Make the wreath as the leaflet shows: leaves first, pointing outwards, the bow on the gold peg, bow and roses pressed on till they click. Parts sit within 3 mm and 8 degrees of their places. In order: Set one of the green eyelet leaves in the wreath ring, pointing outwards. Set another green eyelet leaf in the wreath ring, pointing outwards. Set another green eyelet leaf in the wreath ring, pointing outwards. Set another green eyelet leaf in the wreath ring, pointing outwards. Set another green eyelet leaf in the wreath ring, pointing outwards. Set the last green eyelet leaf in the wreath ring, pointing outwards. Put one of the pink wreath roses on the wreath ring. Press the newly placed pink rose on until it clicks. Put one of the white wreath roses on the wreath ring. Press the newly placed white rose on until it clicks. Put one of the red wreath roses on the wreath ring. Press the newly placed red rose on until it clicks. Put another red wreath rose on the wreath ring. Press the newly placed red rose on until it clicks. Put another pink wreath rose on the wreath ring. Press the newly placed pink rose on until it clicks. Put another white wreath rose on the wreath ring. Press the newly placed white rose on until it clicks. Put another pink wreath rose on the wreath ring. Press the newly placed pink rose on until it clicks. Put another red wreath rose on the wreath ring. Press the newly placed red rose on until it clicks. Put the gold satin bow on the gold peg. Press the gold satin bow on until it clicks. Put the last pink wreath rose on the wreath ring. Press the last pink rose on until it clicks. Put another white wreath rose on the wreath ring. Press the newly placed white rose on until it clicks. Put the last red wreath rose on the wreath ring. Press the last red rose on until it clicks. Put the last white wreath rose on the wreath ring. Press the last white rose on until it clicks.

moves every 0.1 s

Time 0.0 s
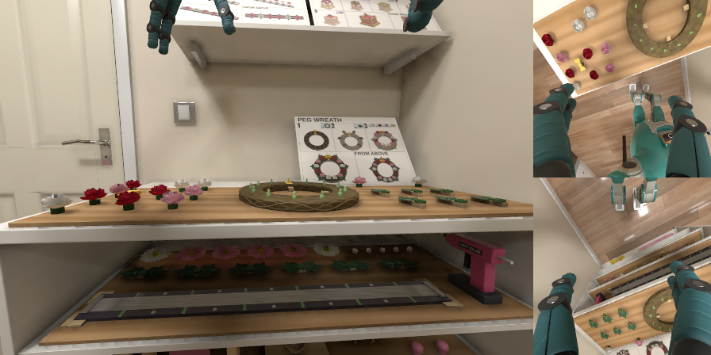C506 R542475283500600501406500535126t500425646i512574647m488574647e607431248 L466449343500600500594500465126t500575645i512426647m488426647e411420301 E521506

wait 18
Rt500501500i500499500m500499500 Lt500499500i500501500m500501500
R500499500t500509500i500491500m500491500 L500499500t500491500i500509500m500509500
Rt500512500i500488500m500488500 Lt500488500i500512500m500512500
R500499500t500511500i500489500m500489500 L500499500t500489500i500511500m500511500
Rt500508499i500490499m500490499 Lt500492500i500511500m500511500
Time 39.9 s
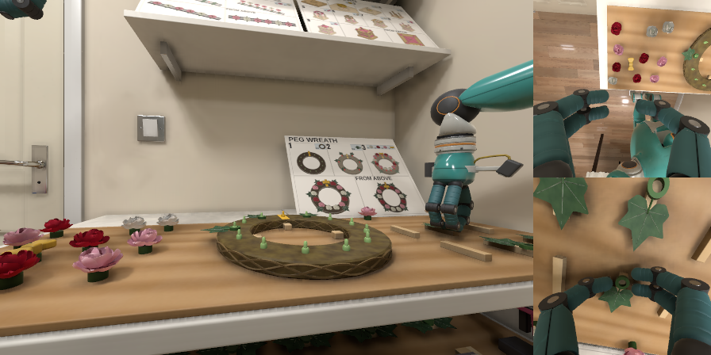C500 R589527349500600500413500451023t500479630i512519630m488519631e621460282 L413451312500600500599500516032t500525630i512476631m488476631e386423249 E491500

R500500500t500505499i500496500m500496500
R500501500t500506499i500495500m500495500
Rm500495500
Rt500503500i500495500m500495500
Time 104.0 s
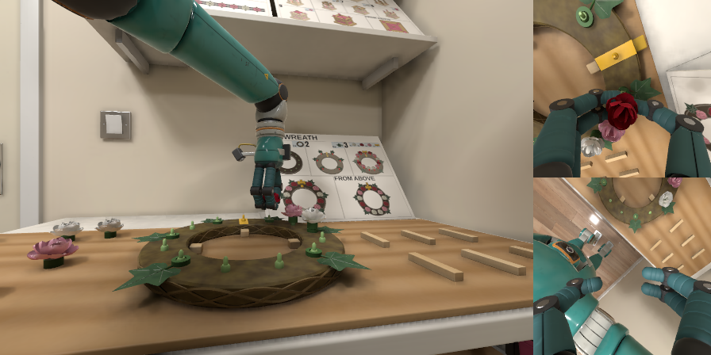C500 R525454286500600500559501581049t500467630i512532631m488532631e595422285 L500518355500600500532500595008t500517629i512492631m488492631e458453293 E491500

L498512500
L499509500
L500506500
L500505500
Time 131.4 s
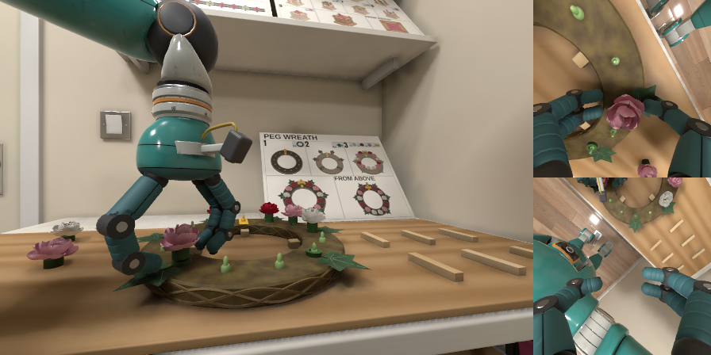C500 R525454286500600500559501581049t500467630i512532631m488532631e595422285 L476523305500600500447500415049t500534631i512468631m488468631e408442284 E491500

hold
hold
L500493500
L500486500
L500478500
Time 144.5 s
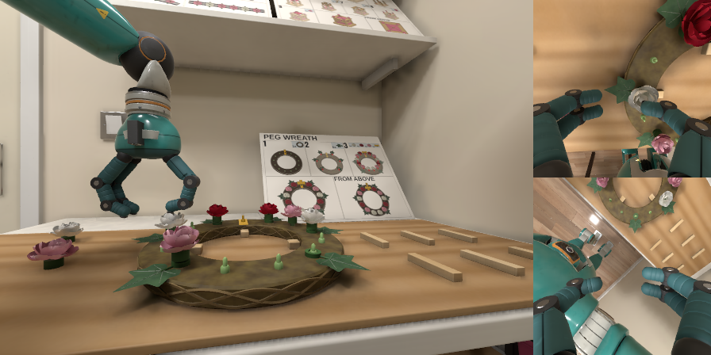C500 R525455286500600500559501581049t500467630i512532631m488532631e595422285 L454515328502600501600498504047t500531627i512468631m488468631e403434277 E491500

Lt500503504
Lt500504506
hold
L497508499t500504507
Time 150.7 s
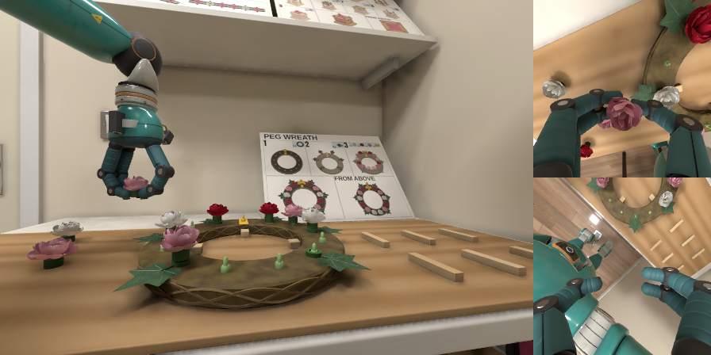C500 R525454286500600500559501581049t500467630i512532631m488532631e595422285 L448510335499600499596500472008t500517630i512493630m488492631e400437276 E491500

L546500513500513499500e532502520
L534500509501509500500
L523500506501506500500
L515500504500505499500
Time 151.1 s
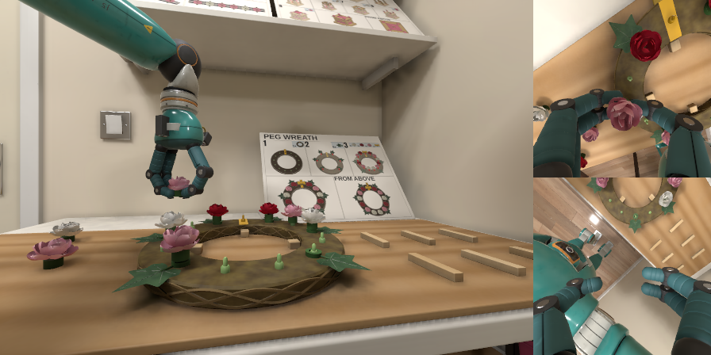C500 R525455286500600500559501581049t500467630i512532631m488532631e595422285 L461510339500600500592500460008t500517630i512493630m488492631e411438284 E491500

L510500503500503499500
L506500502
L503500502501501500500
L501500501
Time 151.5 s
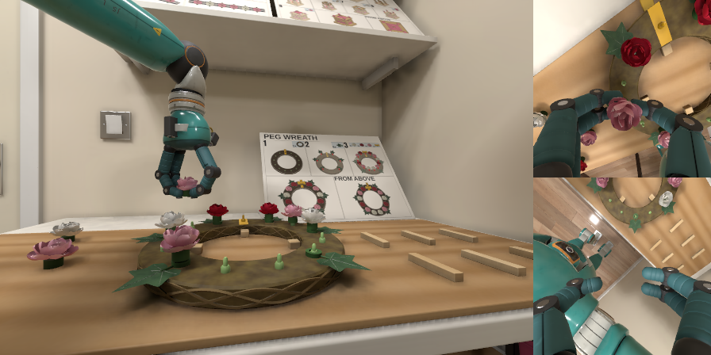C500 R525455286500600500559501581049t500467630i512532631m488532631e595422285 L464510339500600500591500458008t500517630i512493630m488492631e414439285 E491500

hold
hold
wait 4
L501507501
L502515503
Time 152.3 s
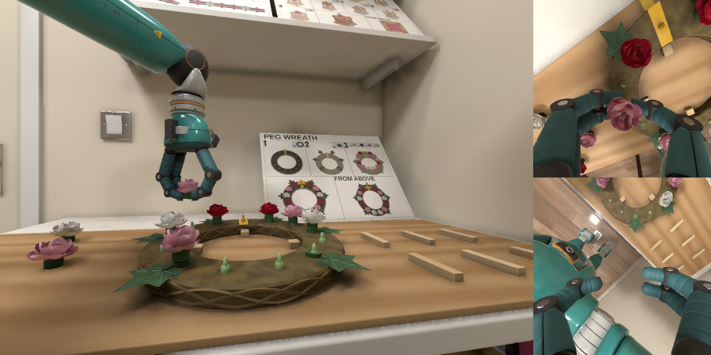C500 R525454286500600500559501581049t500467630i512532631m488532631e595422285 L464512340500600500591500458008t500517630i512493630m488492631e414439285 E491500

L502519504
L502519504
L501516503
L501512501
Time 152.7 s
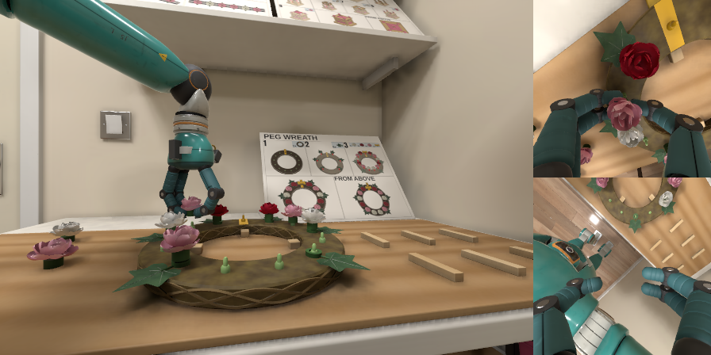C500 R525454286500600500559501581049t500467630i512532631m488532631e595422285 L465519341500600500591500458008t500517630i512493630m488492631e415443288 E491500

L500508500
L500506500
L500506500
L500505500
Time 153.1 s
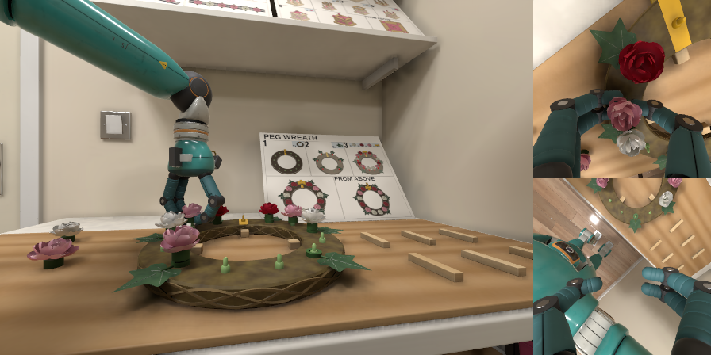C500 R525454286500600500559501581049t500467630i512532631m488532631e595422285 L465522341500600500591500458008t500517630i512493630m488492631e415445288 E491500

L500503500
hold
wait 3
Lt500499500i500500501m500501500
Lt500501500i500501500m500501500
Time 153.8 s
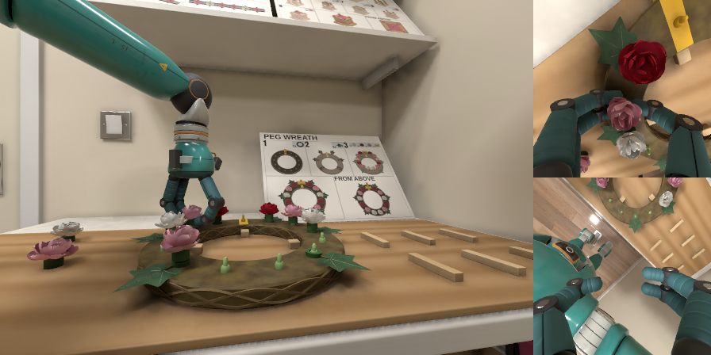C500 R525455286500600500559501581049t500467630i512532631m488532631e595422285 L465523341500600500591500458008t500517630i512493631m488492631e415445288 E491500

Lt500502500i500498500m500498500
Lt500503500i500497500m500497500
Lt500504500i500495500m500495500
Lt500507500i500489500m500489500
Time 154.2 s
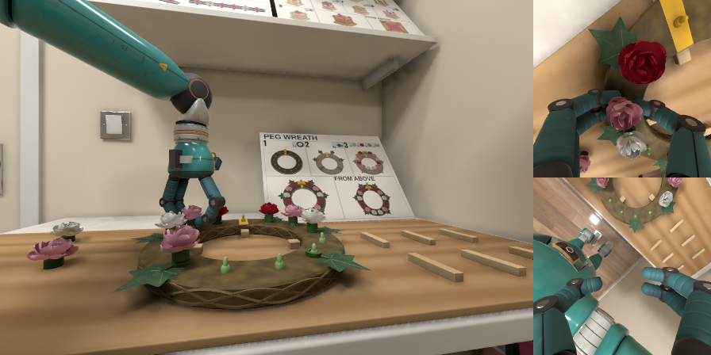C500 R525455286500600500559501581049t500467630i512532631m488532631e595422285 L465523341500600500591500458013t500520630i512490631m488489631e415445288 E491500

Lt500513500i500482500m500482500
Lt500514502i500480500m500481500
Lt500508501
hold
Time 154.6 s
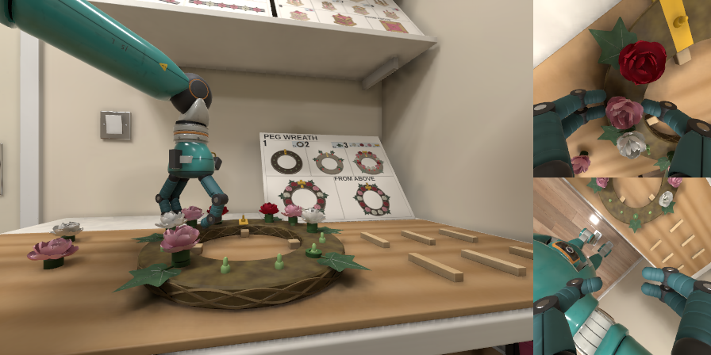C500 R525455286500600500559501581049t500467630i512532631m488532631e595422285 L465523341500600500591500458046t500534631i512471631m488470631e415445288 E491500

Li500497500
Lt500500499
hold
hold
L500494500
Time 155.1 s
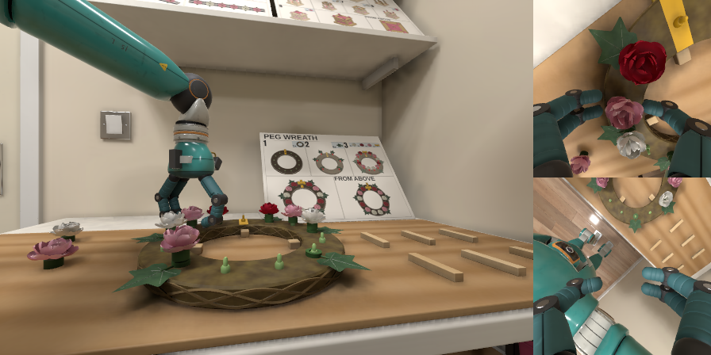C500 R525455286500600500559501581049t500467630i512532631m488532631e595422285 L465522341500600500591500458049t500534630i512468631m488468631e415445288 E491500

L500486500
L500477500e502488496
L499474500e503487496
L492480503e499491496
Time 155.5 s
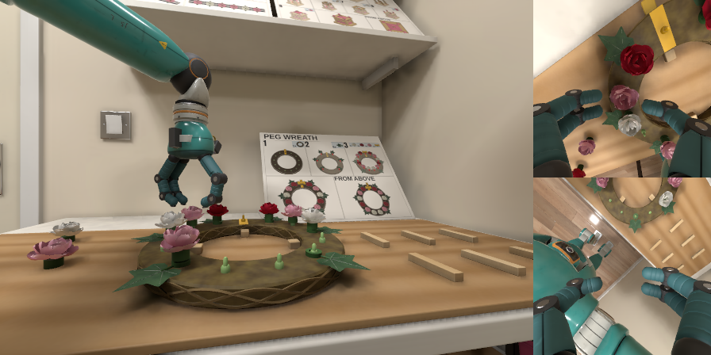C500 R525454286500600500559501581049t500467630i512532631m488532631e595422285 L464513342500600500591500457049t500534630i512468631m488468631e415441287 E491500

L485490506499500500500
L483497507
L485500506
L491503504
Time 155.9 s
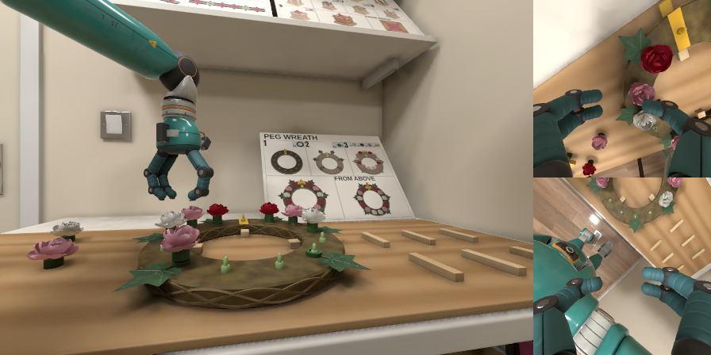C500 R525454286500600500559501581049t500467630i512532631m488532631e595422285 L458511344500600500591499458049t500534630i512468631m488468631e413441286 E491500

L498507501
L500510500
L500511500
L500511500
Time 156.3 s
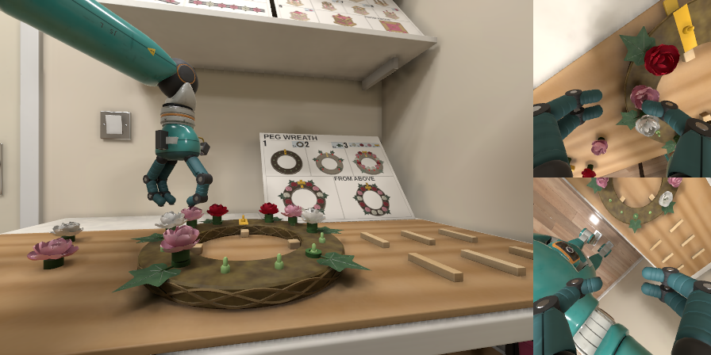C500 R525454286500600500559501581049t500467630i512532631m488532631e595422285 L458514345501600500591499458048t500533628i512468631m488468631e412443286 E491500

L499513500
hold
L498510500t500502504
L498510500500500502500t500502505
Lt500502506
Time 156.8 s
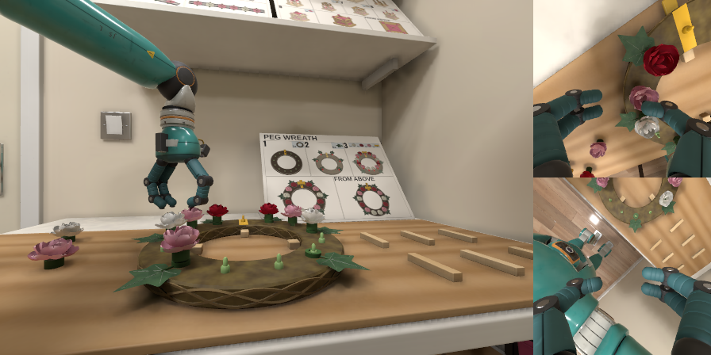C500 R525455286500600500559501581049t500467630i512532631m488532631e595422285 L458515345502600500590498457047t500532627i512468631m488468631e412443287 E491500

L498508500
L498502501t500503506
L496494500t500504506
L490488495t500503505
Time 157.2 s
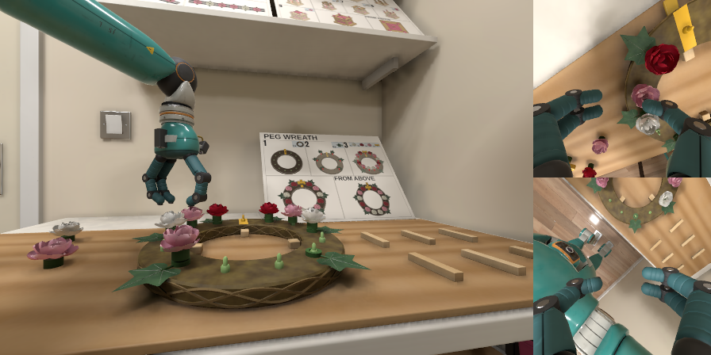C500 R525454286500600500559501581049t500467630i512532631m488532631e595422285 L457513344501600499591499457050t500535633i512468631m488468631e412443286 E491500

L481484488500501501500
L468488479500502501500t500499498
L456496472500503500500t500498496e460491471
L449500469500503500500e456494465
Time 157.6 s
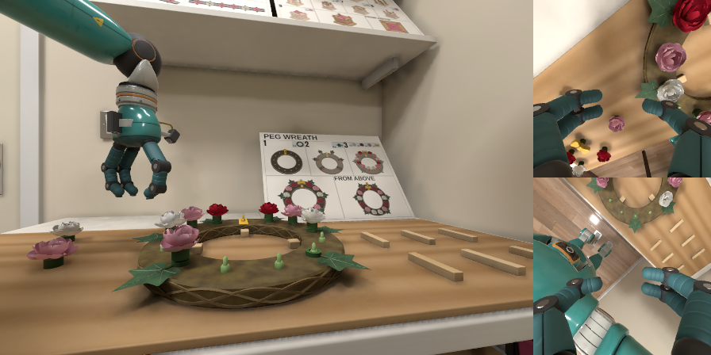C500 R525454286499600500559501581049t500467630i512532631m488532631e595422285 L441509334500600500589500455049t500534631i512468631m488468631e399438277 E491500

L447500468500503500500e456499462
L447500467500503500500e458502459
L447500466499503500500e462505458
L447500466499503500500e465508456
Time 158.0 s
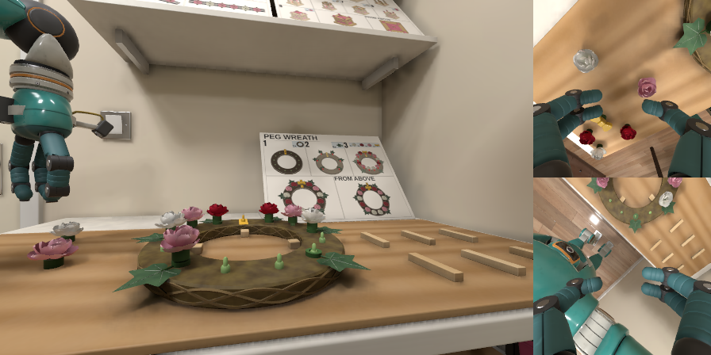C500 R525454286499600500559501581049t500467630i512532631m488532631e595422285 L418509320500600500587500450049t500534630i512468631m488468631e381439259 E491500

L447500467500504501500e469510454
L447501467500504501500e473512453
L448501468499503500500e477514454
L453503471499502500500
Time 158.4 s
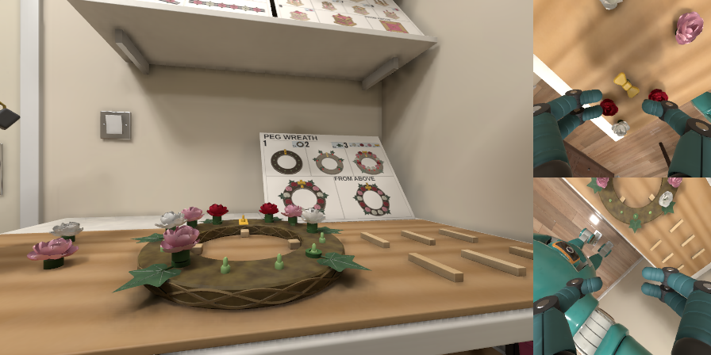C500 R525454286499600500559501581049t500467630i512532631m488532631e595422285 L395510306500600500584500446049t500534630i512468631m488468631e368445238 E491500

L461507475499502500500
L475513485
L488515493500501501500
L497510498
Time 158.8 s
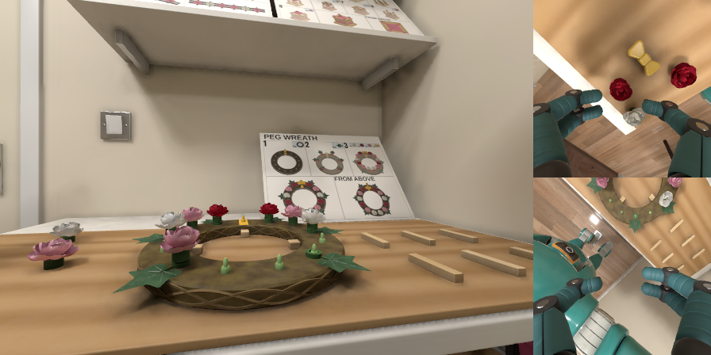C500 R525455286500600500559501581049t500467630i512532631m488532631e595422285 L385515299500600500583500444049t500534630i512468631m488468631e364449228 E491500

L500503500
hold
hold
hold
L499508500
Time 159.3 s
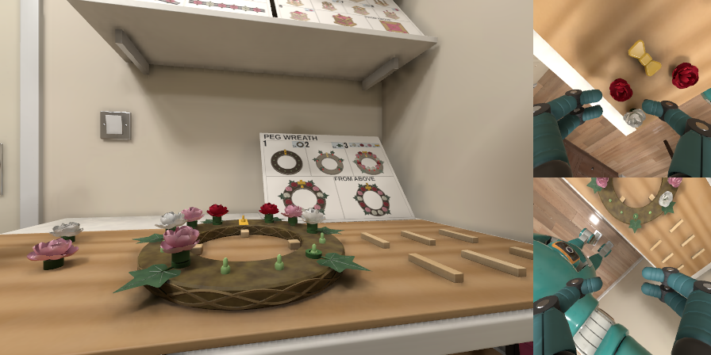C500 R525455286500600500559501581049t500467630i512532631m488532631e595422285 L385515300500600500583500444049t500534630i512468631m488468631e364450228 E491500

L498517500
L499524500
L500526500
L500524500
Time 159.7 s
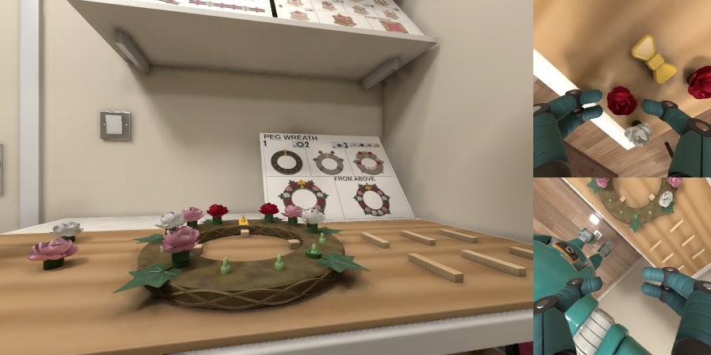C500 R525455286500600500559501581049t500467630i512532631m488532631e595422285 L385526300500600500583500444049t500534630i512468631m488468631e364451229 E491500

L499519500
L500511500
L500503500
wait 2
L500500500t500492500i500508500m500509500
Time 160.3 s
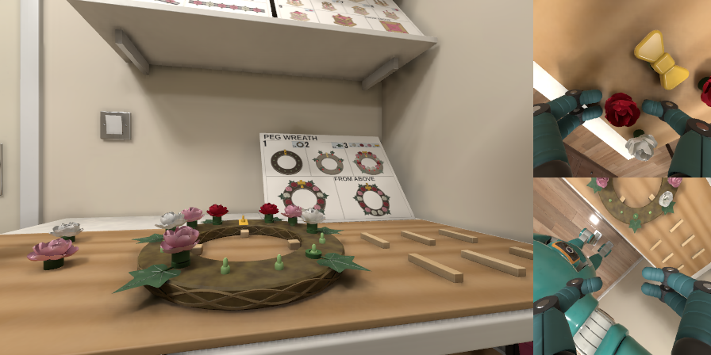C500 R525455286500600500559501581049t500467630i512532631m488532631e595422285 L385529300500600500583500444049t500533630i512468631m488468631e364452230 E491500

L500499500t500489500i500512500m500512500
Li500512500m500512500
L500499500t500488500i500512500m500512500
Li500512500m500511500
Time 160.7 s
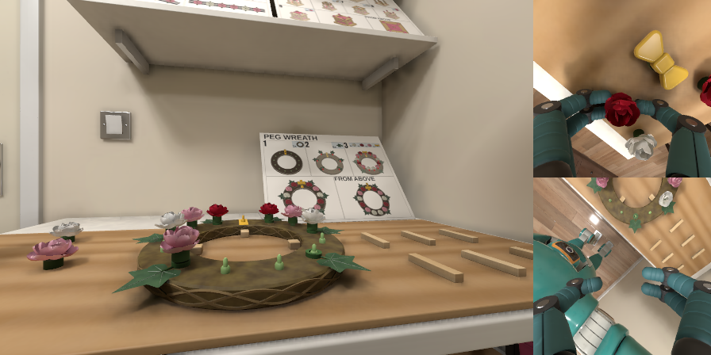C500 R525455286500600500559501581049t500467630i512532631m488532631e595422285 L385529300500600500583500444024t500522630i512480631m488480631e364452230 E491500

Lt500493500i500505500m500505500
Lt500494500i500505500m500505500
Lt500503499i500502499m500503499
Lt500501497i500505498m500505498
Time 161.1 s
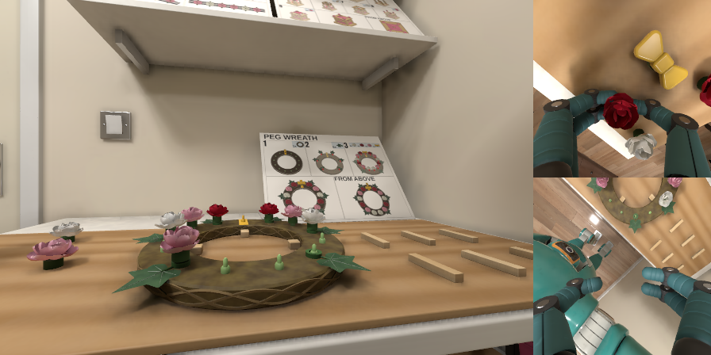C500 R525455286500600500559501581049t500467630i512532631m488532631e595422285 L385529300500600500583500444011t500515630i512487631m488487631e364452230 E491500

Lt500500497m500505498
Lt500497498i500505498m500505498
L500498500t500497499i500504499
L500491500t500497499m500504499
